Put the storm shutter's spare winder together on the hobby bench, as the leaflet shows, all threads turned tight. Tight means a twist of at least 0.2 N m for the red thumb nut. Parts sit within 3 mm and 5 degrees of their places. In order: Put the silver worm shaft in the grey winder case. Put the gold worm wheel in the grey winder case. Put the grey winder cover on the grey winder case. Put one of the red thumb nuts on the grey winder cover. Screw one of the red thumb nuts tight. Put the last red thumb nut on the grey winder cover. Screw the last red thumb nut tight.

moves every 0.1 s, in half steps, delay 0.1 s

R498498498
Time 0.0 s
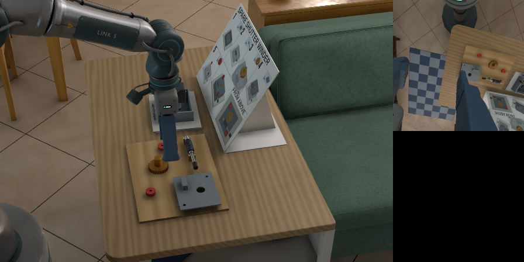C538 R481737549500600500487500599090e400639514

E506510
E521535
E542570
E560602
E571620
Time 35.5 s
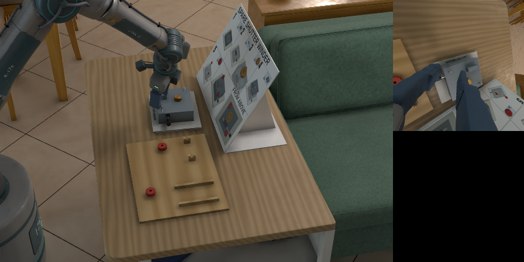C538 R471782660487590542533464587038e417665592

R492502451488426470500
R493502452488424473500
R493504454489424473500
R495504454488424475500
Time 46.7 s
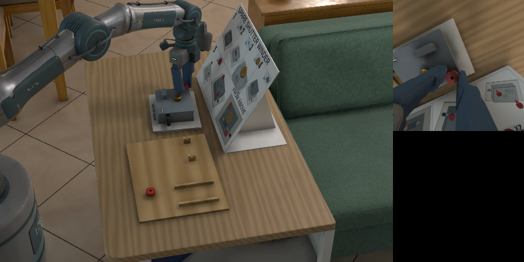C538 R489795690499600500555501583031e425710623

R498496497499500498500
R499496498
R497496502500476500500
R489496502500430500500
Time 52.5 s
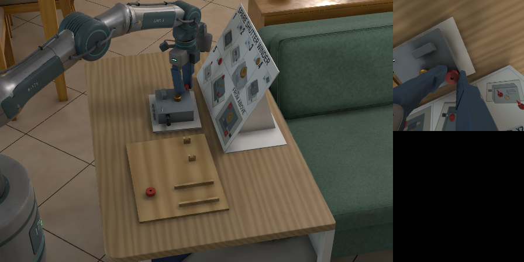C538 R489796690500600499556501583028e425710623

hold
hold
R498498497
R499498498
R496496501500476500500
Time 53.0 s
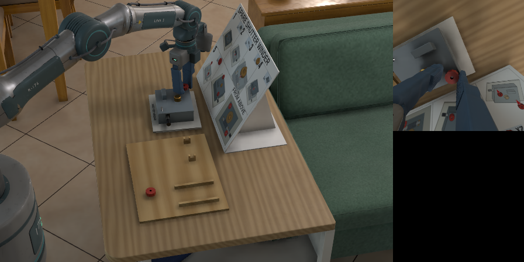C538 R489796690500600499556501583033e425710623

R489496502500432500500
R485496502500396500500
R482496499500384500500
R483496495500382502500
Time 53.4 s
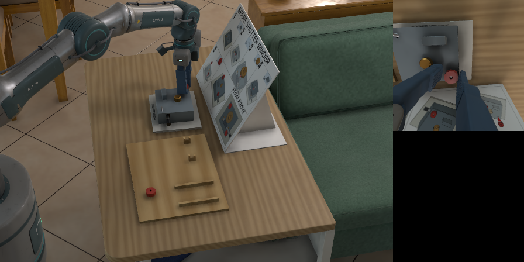C538 R488796691500600499499501600033e424709624

R482496494500382502500
R484496490502382502500
R486496487502384501500
R489496485502384501500
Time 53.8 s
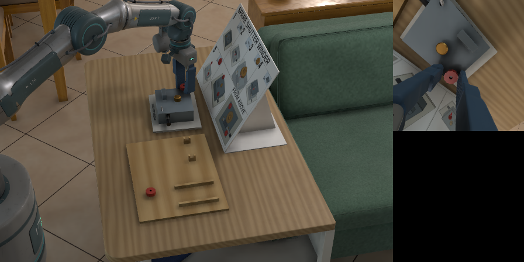C538 R485796690500600499434501575033e423706624

R491496484500384500500
R492496484500382500500
R496494482500382500500
R499496482500382500500
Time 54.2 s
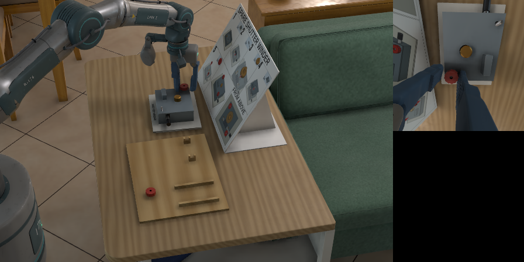C538 R484796687500600499400500504033e422701622

R503496482500384500500
R505496483499384502500
R509496487499384502500
R512498489500382500500
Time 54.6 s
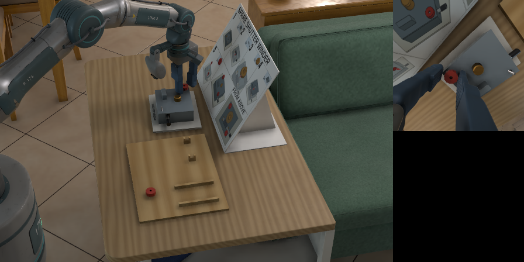C538 R485795685500600499429499430033e422698621

R511498491500382500500
R508496494500406500500
R503496495500450500500
hold
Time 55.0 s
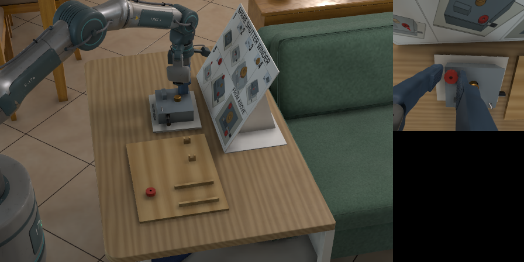C538 R487796683500600499492499400033e424700620

hold
hold
R498496502500502500466
R498496504500508498500
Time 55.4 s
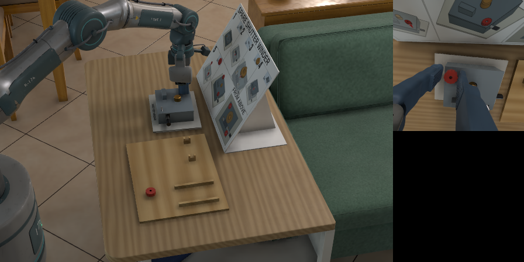C538 R487796684500600499493499400033e424700620

R494496502500546498500
R488496501500588498500
R487496504500612500500
R488496507502616499500
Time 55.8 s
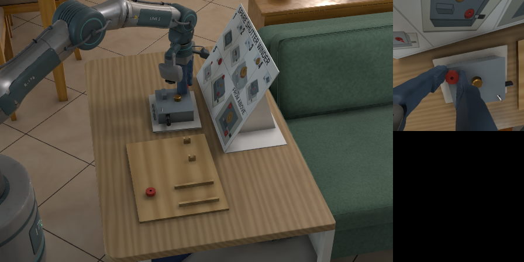C538 R486796684500600498447498415025e423700621

R489496509502618499500
R491496511501618499500
R495496511501618498500
R497496512501618498500
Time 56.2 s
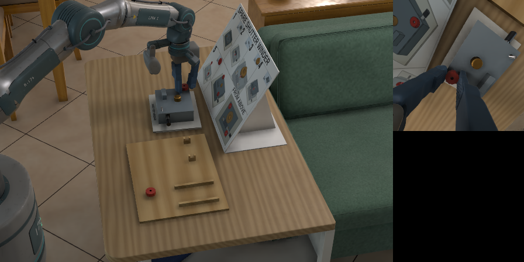C538 R484796686499600498404499471025e423701622

R500498512501618496500
R502498512500618496500
R504498511501616496500
R509498509501616497500
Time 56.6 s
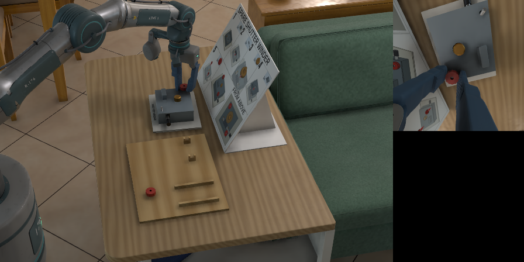C538 R485796689499600498419500558025e423704623

R509498506500616497500
R511498505500618497500
R513498501499618497500
R513498498499618497500
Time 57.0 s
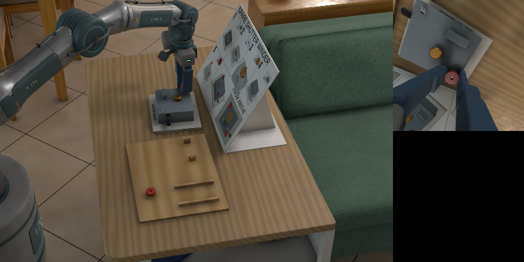C538 R487796690498600499487500599025e424708624

R513498496498616498500
R512498493498608496500
R507498494497572497500
hold
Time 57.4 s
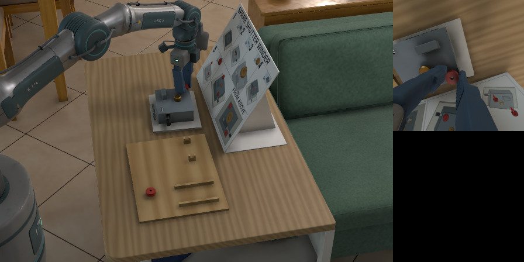C538 R489796690499600499554501584025e425710623

R500496496
R499496496500500500500
hold
hold
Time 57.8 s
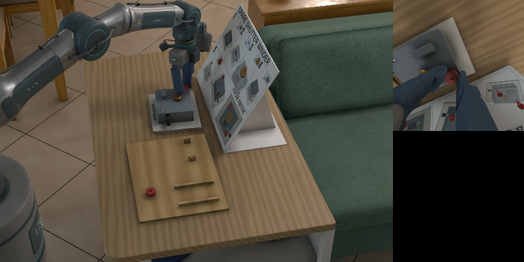C538 R489796690500600499556501583025e425710623

R499496496500498500510
R499496496500498500508
hold
hold
R496498498
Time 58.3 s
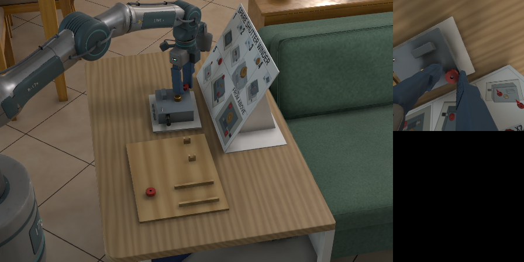C538 R489796690500600499556501583034e425710623

R497498499
R496498501500476500500
R491496501500432500500
R484496500500398500500
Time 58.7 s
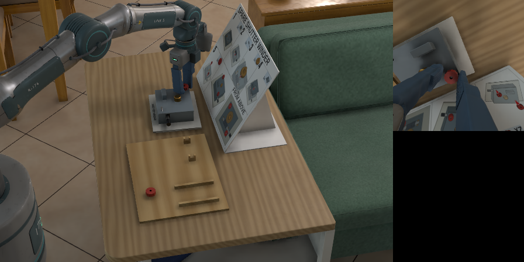C538 R489796690500600499552501586034e425711624

R482496499500384500500
R483496495500382502500
R484494494500382502500
R484496490500384502500
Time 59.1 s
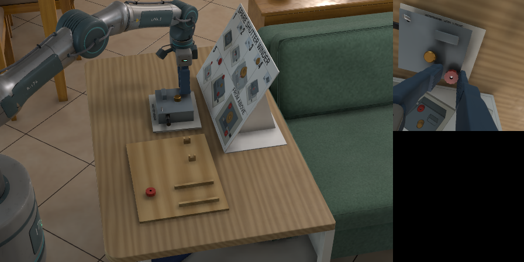C538 R487796691500600499479501598034e424708624

R483496488500384500500
R489496485502382501500
R492494483501382501500
R496496482500384500500
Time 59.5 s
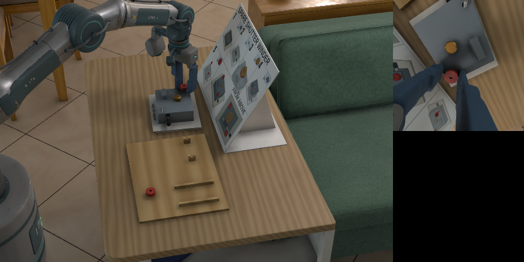C538 R484796689500600499415501552034e422703623

R496496482500384500500
R497496482500382500500
R503496484500382502500
R506496485499382502500
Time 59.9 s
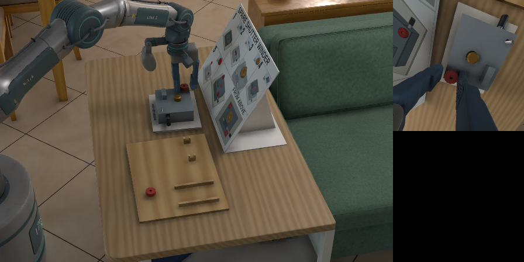C538 R484796686500600499404500474034e422699621

R507498486500384500500
R510496488500384500500
R511496491500384500500
R510496493500406500500
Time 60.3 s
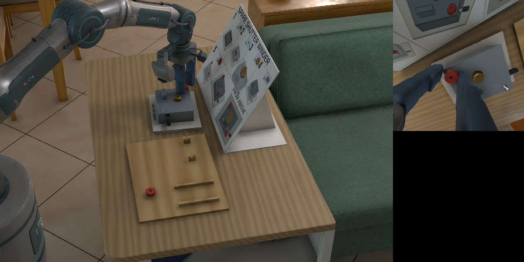C538 R486795684500600499453499412034e423699620

R503498495500450500500
hold
R498496498
hold
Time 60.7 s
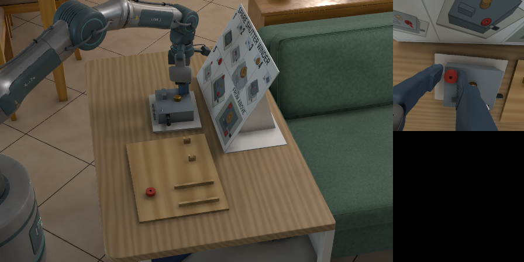C538 R487796683500600499493499400034e424700620

R498496498500500500466
R498496500
R498498502500508500500
R494496500500546498500
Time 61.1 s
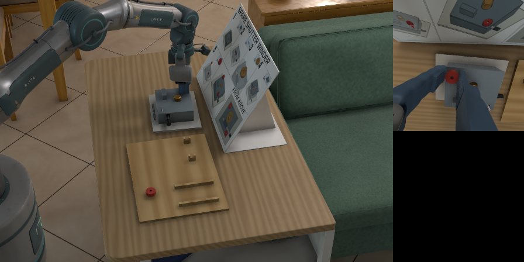C538 R487795684500600498492498400026e424701620

R490496501502586498500
R487496504502612498500
R488496507501618497500
R491496508502618499500
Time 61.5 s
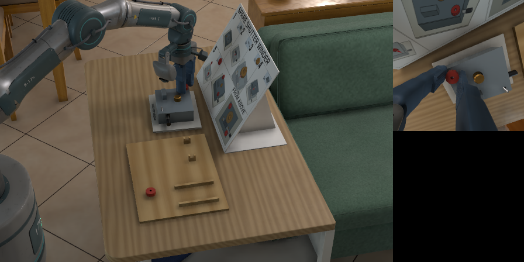C538 R485796685500600498431499428025e423700621

R493498510501616499500
R495498511501616498500
R498498510502618496500
R500498510501618496500
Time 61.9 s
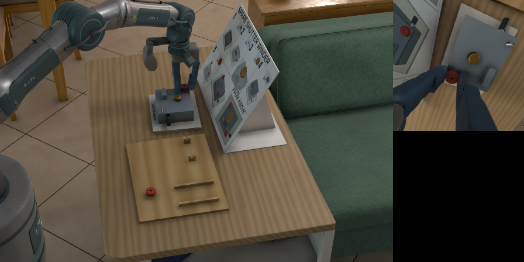C538 R484796687499600498400499490025e423701622

R502498510500618496500
R506498509502616498500
R508498508501616497500
R509498506499618496500
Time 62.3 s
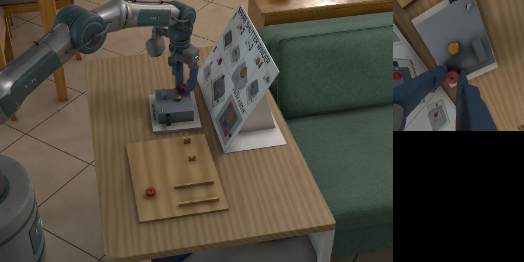C538 R485796689499600499425500566025e423704623

R510498504498618496500
R512498500499616497500
R511498498499616497500
R511498493498618498500
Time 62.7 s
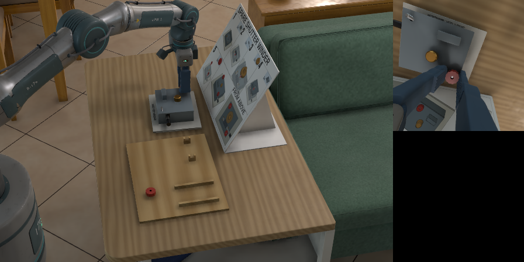C538 R487796690499600499496501600025e424708624

R510498493498610498500
R506498492498572499500
hold
hold
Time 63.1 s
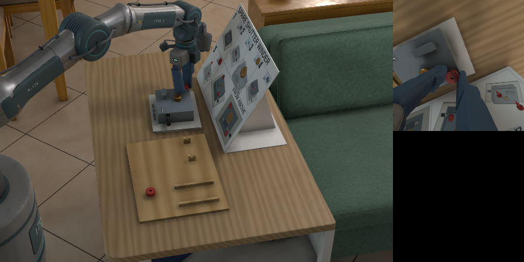C538 R489796690499600500555501583026e425710623

hold
R498498497500500500510
R498498497500500500508
hold
hold
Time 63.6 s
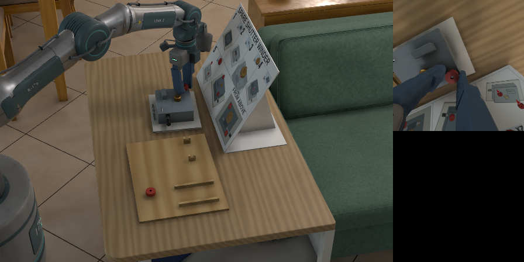C538 R489796690499600500556501583036e425710623

R498496497
R499496498
R496496501500476500500
R489496502500432500500
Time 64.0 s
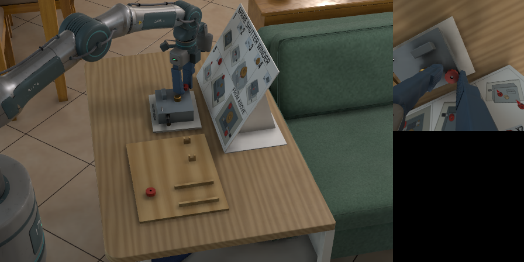C538 R490796690499600499555501583034e425711624

R485496502500396500500
R482496499500384500500
R483496495500384500500
R482496492500382502500
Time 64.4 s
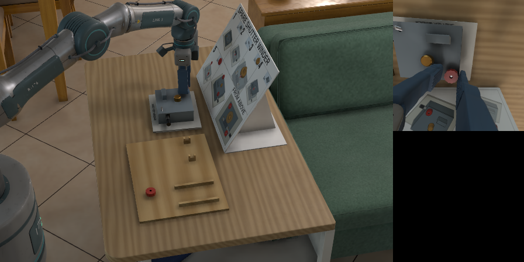C538 R488796691500600499499501600034e424709624

R484494490502382502500
R486496487501382503500
R488496486500384500500
R491496484500384500500
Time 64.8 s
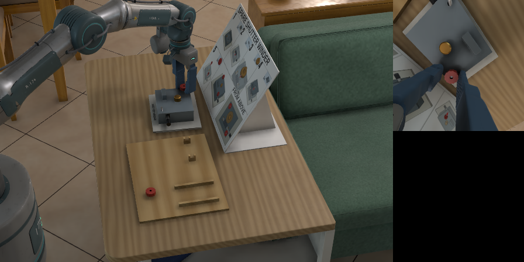C538 R485796690500600499427500568034e423705623

R492496484500382500500
R498494482501382502500
R499496482500382502500
R503496482500384500500
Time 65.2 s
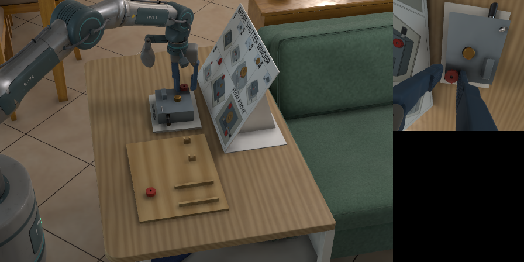C538 R484796687500600499400500493034e422700622

R504496485500384500500
R507496486500384500500
R510498487500382500500
R512498490500382500500
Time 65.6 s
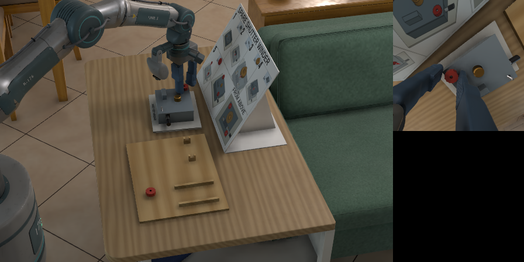C538 R485795684500600499444499417034e423699620

R510496493500406500500
R503496497500450500500
hold
hold
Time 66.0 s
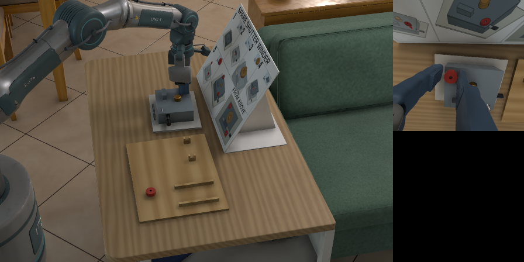C538 R487796683500600499494499400034e424700620

hold
R500496498500502500466
R498496500500508500500
R494498502500546500500
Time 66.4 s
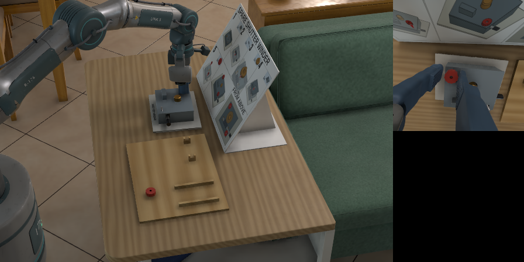C538 R487796684500600499493499400027e424700620

R488496501500588500500
R486496502502612498500
R487496505501616497500
R490496506502618499500
